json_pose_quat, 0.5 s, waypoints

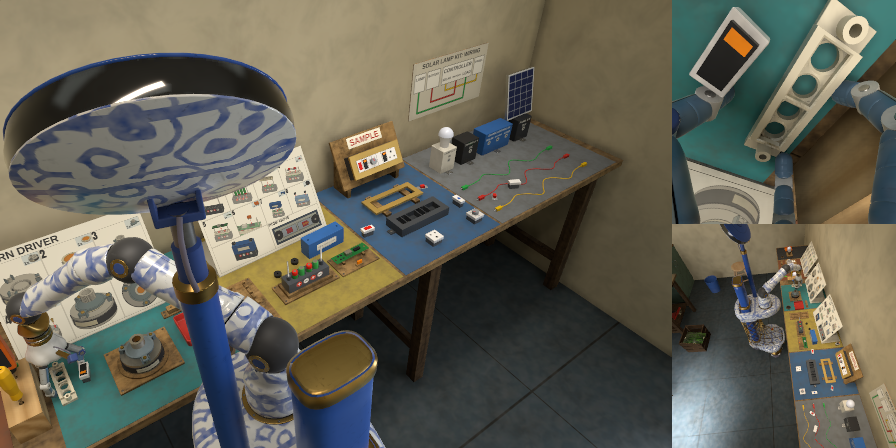R 493 406 16, 0 2 -100, -3 100 2, 87, tips 0 -53 147, 44 25 147, -44 25 147. Base. Camera -565 278 1138, 64 -45 -62, -58 -82 0
{"arm": {"position": [0.493, 0.406, 0.016], "rotation": [0.001, -0.017, 1.000, 0.012], "gripper": 0.087, "thumb": [0.000, -0.053, 0.147], "index": [0.044, 0.025, 0.147], "middle": [-0.044, 0.025, 0.147]}, "base": [0.000, 0.000, 0.000]}

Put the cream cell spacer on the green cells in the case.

{"arm": {"gripper": 0.070, "thumb": [0.000, -0.043, 0.147], "index": [0.037, 0.021, 0.147], "middle": [-0.037, 0.021, 0.147]}}
